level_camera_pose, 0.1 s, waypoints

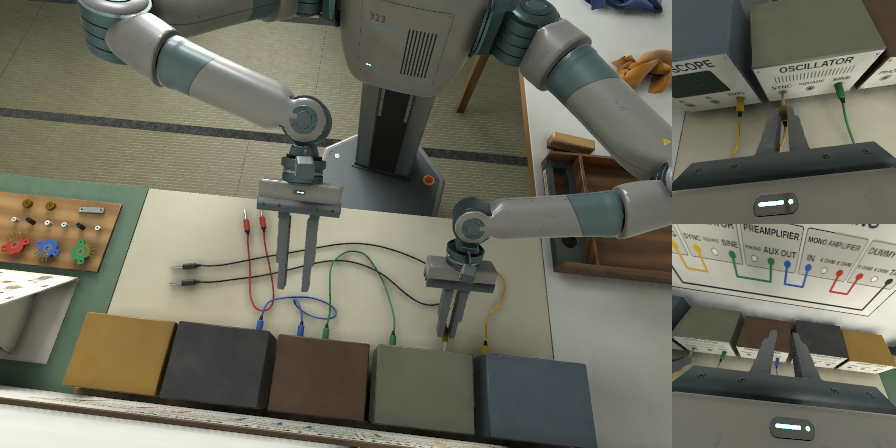R -64 651 187, -9 58 -81, -99 0 11, 28. L 240 874 147, -6 77 -64, -100 0 10, 13. Camera 925, 1 91 41, 100 -1 0
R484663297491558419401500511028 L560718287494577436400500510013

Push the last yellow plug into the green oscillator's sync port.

L559718279492576436401500511000
